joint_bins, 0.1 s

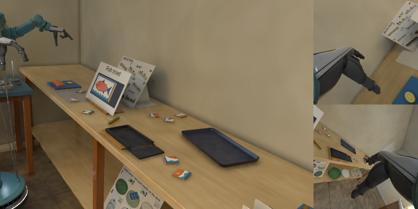R joints -21 61 39 134 36 -71 35, 410 -479 334, 36 -22 -91, 89 -21 41, 96, tips 15 -12 123, 21 106 124, 4 106 125. L joints -22 61 40 134 36 -71 35, 407 480 334, 36 22 -91, -89 -21 -40, 72, tips 15 12 123, 15 -105 124, 7 -43 74. Torso joints 440. Base. Camera 901 -1752 572, 9 95 -29, 99 -8 7

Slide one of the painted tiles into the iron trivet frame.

128 128 128 129 128 127 128 255 128 128 128 128 128 128 128 128 128 128 127 129 128 128 128 127 191 128 128 128 128 128 128 128 128 128 128 137 113 130
